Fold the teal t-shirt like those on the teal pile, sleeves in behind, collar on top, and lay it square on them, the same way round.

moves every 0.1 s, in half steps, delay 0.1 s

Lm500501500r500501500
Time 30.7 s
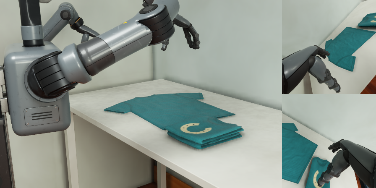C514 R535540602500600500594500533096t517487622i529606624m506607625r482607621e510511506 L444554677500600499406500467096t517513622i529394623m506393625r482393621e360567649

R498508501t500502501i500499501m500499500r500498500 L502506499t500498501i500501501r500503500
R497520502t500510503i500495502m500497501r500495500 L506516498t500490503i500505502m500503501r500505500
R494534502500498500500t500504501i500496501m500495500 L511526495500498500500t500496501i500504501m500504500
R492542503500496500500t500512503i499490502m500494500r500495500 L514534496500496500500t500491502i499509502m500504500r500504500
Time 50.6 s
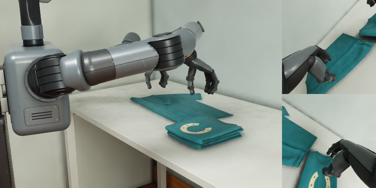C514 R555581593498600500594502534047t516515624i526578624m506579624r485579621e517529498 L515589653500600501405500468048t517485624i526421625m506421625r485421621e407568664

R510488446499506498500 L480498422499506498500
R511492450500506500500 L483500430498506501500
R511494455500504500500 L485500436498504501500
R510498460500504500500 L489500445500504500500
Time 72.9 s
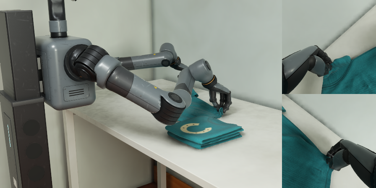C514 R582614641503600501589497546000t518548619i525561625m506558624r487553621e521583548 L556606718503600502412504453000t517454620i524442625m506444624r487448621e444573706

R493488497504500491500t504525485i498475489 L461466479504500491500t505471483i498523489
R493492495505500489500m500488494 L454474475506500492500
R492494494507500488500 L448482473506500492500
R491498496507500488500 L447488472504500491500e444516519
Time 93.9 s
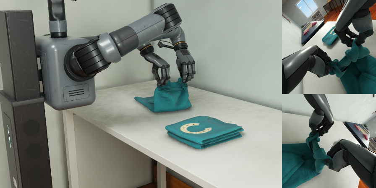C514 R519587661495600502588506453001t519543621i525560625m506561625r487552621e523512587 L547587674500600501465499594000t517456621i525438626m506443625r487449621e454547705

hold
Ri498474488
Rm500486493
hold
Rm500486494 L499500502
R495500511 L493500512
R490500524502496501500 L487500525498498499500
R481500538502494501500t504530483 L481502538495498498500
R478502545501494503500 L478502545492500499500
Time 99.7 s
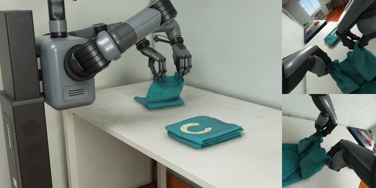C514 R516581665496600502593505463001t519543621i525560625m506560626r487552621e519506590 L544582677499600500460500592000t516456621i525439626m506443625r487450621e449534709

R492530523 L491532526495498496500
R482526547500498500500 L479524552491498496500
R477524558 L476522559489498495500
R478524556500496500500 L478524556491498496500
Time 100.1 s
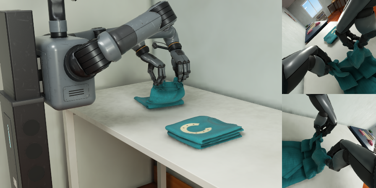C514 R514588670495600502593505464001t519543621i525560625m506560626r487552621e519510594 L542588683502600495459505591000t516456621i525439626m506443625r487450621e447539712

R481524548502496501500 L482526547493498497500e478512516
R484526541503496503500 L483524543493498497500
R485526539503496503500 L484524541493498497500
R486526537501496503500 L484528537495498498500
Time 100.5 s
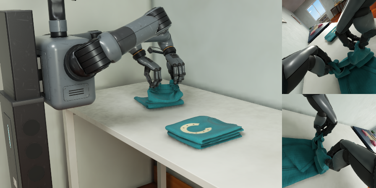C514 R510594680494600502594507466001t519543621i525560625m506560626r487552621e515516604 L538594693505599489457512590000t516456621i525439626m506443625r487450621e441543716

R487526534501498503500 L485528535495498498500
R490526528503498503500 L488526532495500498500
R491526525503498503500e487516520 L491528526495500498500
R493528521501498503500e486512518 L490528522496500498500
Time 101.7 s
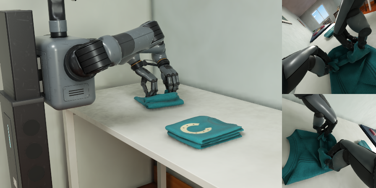C514 R505609693488599503595512470001t519543621i525560625m506560625r487552621e509528615 L533609706509598481457520588000t516456621i525439626m506443625r487450621e437552717

hold
R500498500 L500498500
R498490504 L499490502
R495478507501498498500 L498478505500502500500
R494470508501496498500 L496468509502504501500
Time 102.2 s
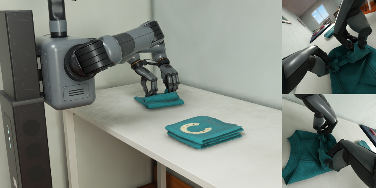C514 R505607694488599504595512470001t519543621i525560625m506560625r487552621e509528615 L533607706509598482458520588000t516456621i525439626m506443625r487450621e437552717

R497464507500494500500 L496464509504504502500
R497458507500494500500 L497458507504502502500
R498454505501496498500 L498454505504502502500e497472503
R497450503499498497500 L497450503504502502500e504468502
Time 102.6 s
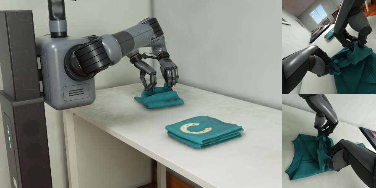C514 R504599696489599503596512473001t519543621i525560625m506560625r487552621e508525615 L532599708507598484459518590000t516456621i525439626m506443625r487450621e437549718

R497444501499498497500 L498444499505502502500
R498438499 L500438496505502502500
R501434494499498497500 L504434491505500502500e503458497
R503432488499500497500 L507432484505500502500e510442493
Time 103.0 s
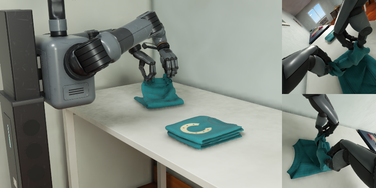C514 R504587696490600503596510474001t519543621i525560625m506560625r487552621e507519614 L532587708506599487460514591000t516456621i525439626m506443625r487450621e437542718

R505432483497500497500 L508432477507500503500e511438490
R509442475498500495500 L510442472507500503500e510446487
R510456467498500495500 L513456466507500503500e513460486
R516466454499504493500e512462462 L519466452509500504500
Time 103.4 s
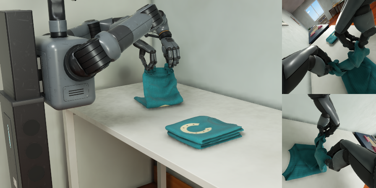C514 R506574691494600502596506474001t519543621i525560625m506560625r487552621e508513610 L534574704503600492460508591000t516456621i525439626m506443625r487450621e439530716

R522472440499506493500e507446453 L525470437509500504500
R527476429498506495500e512450442 L528474425507500503500
R527482422498506495500 L530482421507500503500
R528494425497506497500 L529494423
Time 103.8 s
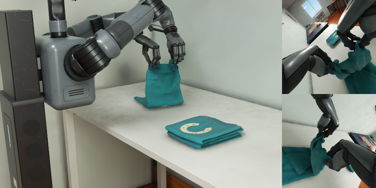C514 R511568678499600501596502471001t519543621i525560625m506560625r487552621e510503600 L539568690501600499459502591000t516456621i525439626m506444625r487450621e444524712

R528502431 L529502430
R527510433498504499500 L528510431500498500500e526494476
R525516432498504499500 L527516433
R524522434 L524520434500496500500
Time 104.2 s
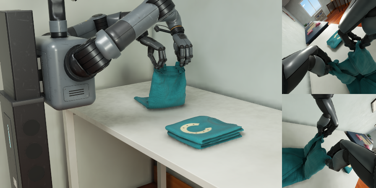C514 R517569663500600500595500467001t519543621i525560625m506560626r487552621e517501587 L545569675499600500459499591000t516456621i525439626m506444625r487450621e450523706

R525526439500502500500 L523524438
R521528446500502500500e515502452 L522528444499496497500
R520530450 L521530448499496497500
R518534453 L518534453500494500500
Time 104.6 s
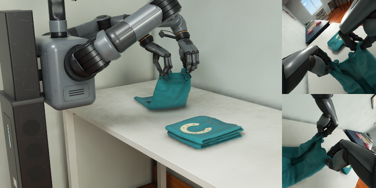C514 R522574650500600500594500466001t519543621i525560625m506560626r487552621e521502575 L550574662500600500456500590000t516456621i525439626m506444625r487450621e455525702

R516542459 L516540459e518506479
R512542473 L512542473500496500500e512510488
R506542487 L506540487e505516498
R499540497 L502540496e504518500
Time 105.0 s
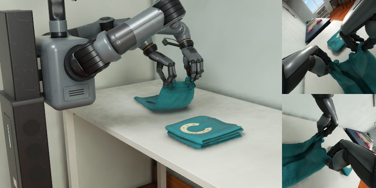C514 R525583642500600500594500466001t519543621i525560625m506560626r487552621e524504568 L553583654499600500453500588000t516456621i525439626m506444625r487450621e459527698

R500536500 L499538502e501518503
R500532500 L500534500e499514502
R500528500 L500528500
R500516500 L500516500
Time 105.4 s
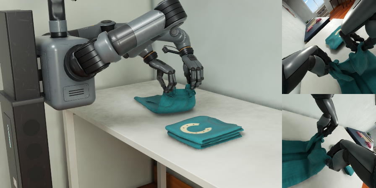C514 R525591642500600500594500466001t519543621i525560625m506560626r487552621e525508570 L553591654500600500453500588000t516456621i525439626m506444625r487450621e460530698

hold
hold
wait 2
R500500500
hold
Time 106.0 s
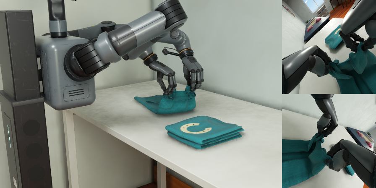C514 R525592642500600500594500466001t519543621i525560625m506560626r487552621e526509570 L553592654500600500453500588000t516456621i525439626m506444625r487450621e460531698

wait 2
R495496511 L495496511
R490492522 L490494524498500499500
R486492533 L487492536496502498500
R484492541499500502500 L484492541
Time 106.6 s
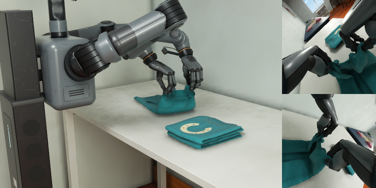C514 R524591644500600500594500466001t519543621i525560625m506560626r487552621e525509572 L553591656500600500453500588000t516456621i525439626m506444625r487450621e458531700

R482494547501500503500 L482494547496502498500
R480498550e488500547 L478498549496502498500e473502527
R479504554501500503500e486504553 L476504555495502498500e472504529
R477510558502500505500e486512553 L476510559493502497500e470512528
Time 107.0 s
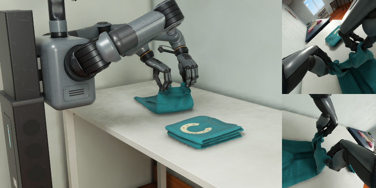C514 R520590654499600501594501466001t519543621i525560625m506560625r487552621e523509582 L549590666501600497455503589000t516456621i525439626m506444625r487450621e453532706

R478518560 L476518564493502497500
R479524558503500503500 L477524562493502497500
R477528558 L476530559493502497500
R478532556501500503500 L478534556491502496500
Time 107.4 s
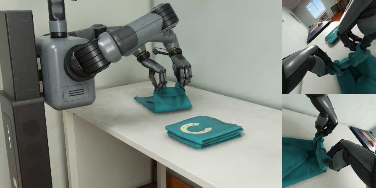C514 R515594667496600501594505466001t519543621i525560625m506560625r487552621e520513594 L544594679504600491456510589000t516456621i525439626m506443625r487450621e447536712

R479534552501498503500 L479536554491500496500e478522515
R482536551 L479536552493500497500e482520512
R483532549504500502500 L480532550495500498500
R483528545 L482528547495500498500
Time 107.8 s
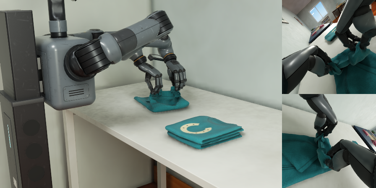C514 R511601679494600502594506466001t519543621i525560625m506560625r487552621e516520605 L539601690507599485457516589000t516456621i525439626m506443625r487450621e442542715

R484524541502498501500 L483524543
R484522537e476516531 L483522538498500499500
R487516529502498501500 L486518531498500499500
R490510524502498501500 L490512524
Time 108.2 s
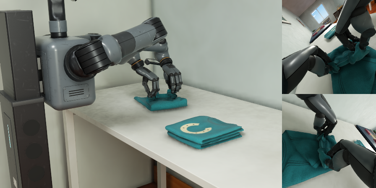C514 R507607688493600502594508467001t519543621i525560625m506560625r487552621e511525613 L535607700508598482457520588000t516456621i525439626m506443625r487450621e439546717

R494506513 L494506513
hold
L500500500
hold
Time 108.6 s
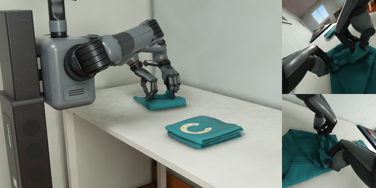C514 R505609691492600503594508467001t519543621i525560625m506560625r487552621e508527615 L534609703509598481457521588000t516456621i525439626m506443625r487450621e439548717

hold
hold
hold
R499500508 L496500509
R495500517 L491500520
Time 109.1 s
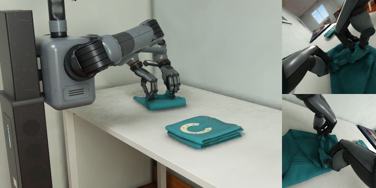C514 R506609691492600503594508467001t519543621i525560625m506560625r487552621e509527615 L534609703508598482457520588000t516456621i525439626m506443625r487450621e439548717

R492502518 L491502525
R493500516 L493502521
R495500511 L494502515
R497500507 L496500509i498528488
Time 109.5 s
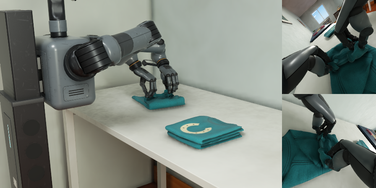C514 R504609695492600503594508467001t519543621i525560625m506560625r487552621e506529618 L532609708509598481457520588000t516456621i525439626m506443625r487450621e438548717

Rt502522490i498479492m500489495r500501500 L498500504502500501500t504478489i498523491m500509495r500498500
R498500499501500503500t499505498i499491496m500495497r500505500 L500498500505500502500t502495498i499512496m500503498r500495500
R499498497t498491502i500500499m500500499r499509500 L501498498509500504500t501510502i500501498m500496499r499492500
R499498497502500505500t498491502i500499499m500499499r499507500 L502498495515500506500t500509502i500504498m500499499
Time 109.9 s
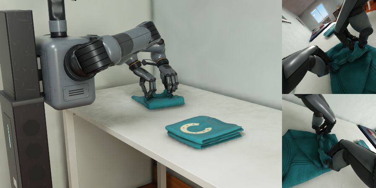C514 R504609695491600503594509467002t519542622i525560625m506560625r487555621e505529618 L532609709507598484457518589000t517457622i525439626m506444625r487447621e438548717

R499498497t498486502i500505500m500505500r499508500 L502498495518500508500t500513502i500497499m500492500r499491500e505476498
R502498496502500505500t499491501i500503500m500503500r500503500 L502496495520500509500t500508501i500499500m500497501r500496500
R502498496502500505500t500492500i501507500m500507500r499507500 L502496495519500511500t501510500i501493500m500493500r499492500
R500498496502500505500 L502498495518500510500t500505500i501494500m500494500r499494500
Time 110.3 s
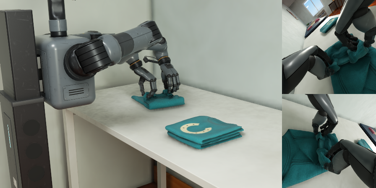C514 R504608695488599504594513467018t517529624i525563625m506563625r486563621e507528617 L532608708501600497456503590016t517470624i525439625m506438625r486438621e439543717

Rt500498500 L502498496511500505500m500495500e511472494
Ri500501500 Le510466493
L500498500e510466491
Le513470490
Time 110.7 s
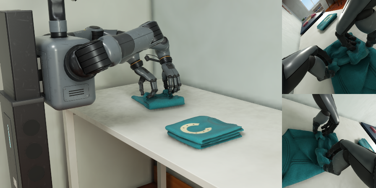C514 R504608695486599505593515468026t517526624i525568625m506568625r486568621e508529616 L532608708498600504456496590026t517475624i525433625m506432625r486433621e442538715

R500500500501500503500t500497500i500503500m500503500r500503500 L501500498504500502500t500502500i500497500m500497500r500496500
L501500498509500504500e511478490
R500502500502498505500 L501502498513500506500e511480490
R500506500502498505500 L501504498513500506500
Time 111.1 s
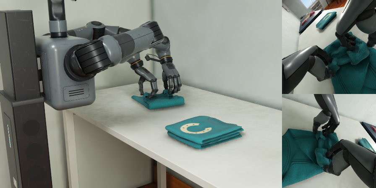C514 R503608695485599506593516468030t517523624i526570625m506570625r485570621e509529616 L532608708496600508456491590030t517476624i526430625m506430625r485429621e444532713

R499508502502498505500 L498508499510500507500i500499500
R498510505502498505500 L497512503507500505500
R498508510501498503500 L497510507505500502500
R495504511 L495506511
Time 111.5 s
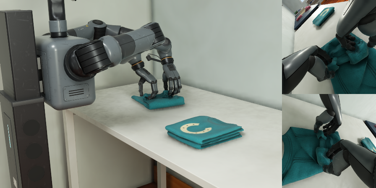C514 R503610695480598507593521470031t517523624i526570625m506571625r485571621e510530615 L532610709492599515457483589031t517477624i526430624m506430625r485429621e445531712

R493502512500498500500 L494500515
R491500516500496500500 L491500520
R491500520500496500500 L490500522
R490500524500496500500 L490502524
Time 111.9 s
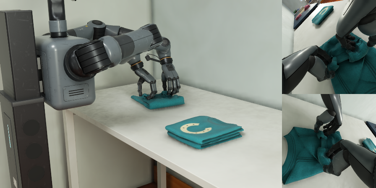C514 R502610698480598506594521472031t517523624i526571625m506571625r485571621e508531617 L530610712492598516457482589031t517477624i526429625m506430625r485429621e445531713

R491500526 L491500526
R489500526500498500500 L490500528
R489500526500496500500e475504517 L489500530
R491500526e473502517 L488502527
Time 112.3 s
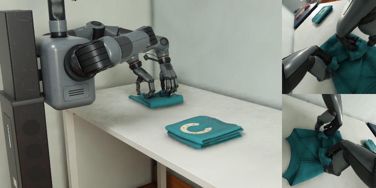C514 R499610704480598505594521473031t517523624i526571625m506571625r485571621e503533621 L528610718492598516457482589031t517477624i526429625m506430625r485429621e443532714

R491500525 L491502526
R490500524502498501500 L491500525i500501501
R491500520 L490500522
R493500516501498498500 L492500518
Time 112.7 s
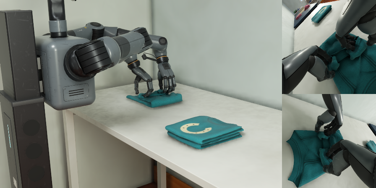C514 R497611709480598505595521475031t517523624i526571625m506571625r485571621e498535625 L526610724492598516457483589031t517477624i526429625m506430625r485429621e442534714

R493500512 L494500513
R494498508500498500500 L496500509i500501499
R496496505 L497498507498500499500
R499490502 L498492504e498494499
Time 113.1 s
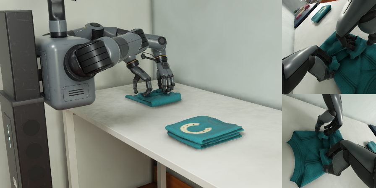C514 R496610712480598505595521476031t517523624i526571625m506571625r485571621e494536626 L525610726492598515457483589031t517477624i526430625m506430625r485429621e442534715

R499480497501500498500 L500482500496502498500e501490498
R499470493500500496500 L501470498495502498500e498488499
R500464491 L501462498493502497500
R500462491499500497500 L501458498491502496500
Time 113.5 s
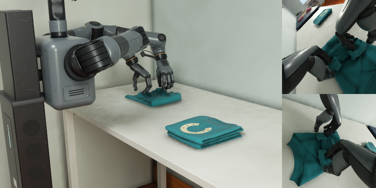C514 R496606711482598505595519477031t517523624i526571625m506571625r485571621e495534626 L525606726494599512458486590031t517477624i526430625m506430625r485429621e441533715

R501468492499500497500 L501468498491502496500i500499500
R500484496 L501484498
R501496498
hold
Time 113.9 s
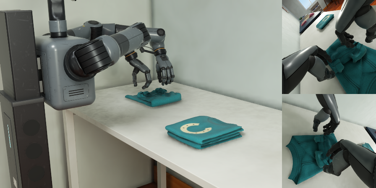C514 R496600710483598505596518477031t517523624i526571625m506571625r485571621e496530625 L525600726496600507458492591031t517477624i526429625m506430625r485429621e440532715

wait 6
L500500500
hold
hold
hold
R504498491499504497500t500499500i500501500m500501500r500501500 L503500493500502500500t500501500m500499500
R511498481499508497500t500498500i500502500m500502500r500502500 L507498484500506500500t500503500i500498500m500498500r500498500
R516498472499512497500t500496500i500504500m500504500r500504500 L513498475500508500500t500505500i500496500m500496500r500496500
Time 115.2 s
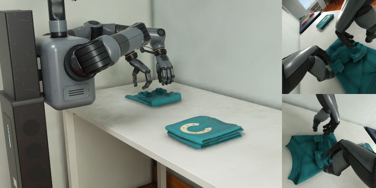C514 R496600709484599504595517475032t517523624i526571625m506571625r485571621e497530624 L526601726496600507459492591031t517477624i526429625m506429625r485429621e441532715

R521498468499516497500t500498500i500502500m500502500r500502500 L515498471501510498500t500502500i500498500m500498500r500498500
R522498464499518497500t500496500i500504500m500504500r500504500e524488480 L516498468502512501500t500504500i500496500m500496500r500496500
R524500460499518497500e524484480 L518498464500512500500
R526500457499520497500t500497500 L519498462500514500500m500497500
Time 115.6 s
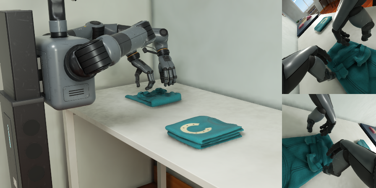C514 R501600702486599506593515465038t517520624i526574625m506574625r485575621e502528621 L528600720497600508466491594038t516480624i526426625m506426625r485425621e444532713

R526498455497522497500 L519500462500514500500e526498481
R526500455497522497500 L519500460500514500500
R526504455497520497500 L519502460500514500500
R526508457496520498500 L519508462500514500500
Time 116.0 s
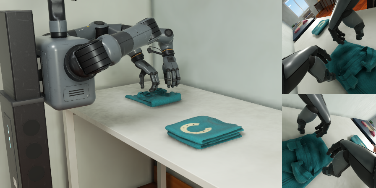C514 R506600693490599507586512451043t516517624i526576625m506577625r485577621e507525616 L533600711497600508476491597043t516483624i526423625m506423625r485423621e449532709

R524512460496520498500 L517514466500512500500
R522516464499518497500 L515516470500512500500
R520516469499514497500 L514516473500510500500
R516514474498512499500 L510514476500508500500
